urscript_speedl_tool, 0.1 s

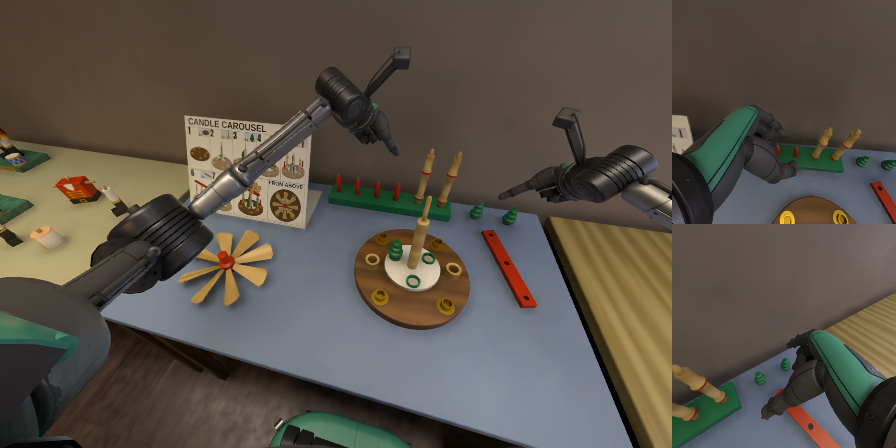R 412 361 444, -26 81 53, 90 1 44, 72, tips 15 -12 123, 15 105 124, 6 44 75, -10 40 66, -21 39 60. L 117 287 523, 59 80 7, 12 -1 -99, 28, tips 15 -17 124, 15 -77 125, 6 -43 74, -10 -40 66, -22 -39 60. Base. Head 15 41. Camera 538, -2 72 69, 100 3 0

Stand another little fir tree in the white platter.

speedl(in_tool([-0.086, 0.103, 0.063, -0.21, -0.02, 0.22]), a=5) # right
rq_move(115) # right
set_thumb([0.000, 0.035, -0.003]) # right
set_index([0.000, -0.039, -0.001]) # right
set_middle([0.000, 0.000, 0.000]) # right
set_ring([0.000, 0.000, 0.000]) # right
set_little([0.000, 0.000, 0.000]) # right
speedl(in_tool([0.000, 0.000, 0.000, 0.00, 0.00, 0.00]), a=5) # left
rq_move(180) # left
set_thumb([0.000, 0.000, 0.000]) # left
set_index([0.000, 0.000, 0.000]) # left
set_middle([0.000, 0.000, 0.000]) # left
set_ring([0.000, 0.000, 0.000]) # left
set_little([0.000, 0.000, 0.000]) # left
set_base([0.000, 0.000, 0.00])
set_head([0.00, 0.00])
